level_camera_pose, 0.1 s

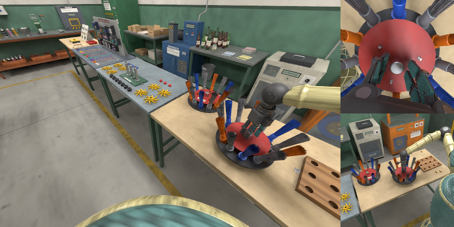R 408 497 412, 0 100 0, 97 0 23, 50. Base. Camera 628, 0 67 75, 100 0 0
R602624353500600500597500523050 B500500500

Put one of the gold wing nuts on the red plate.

R602616353
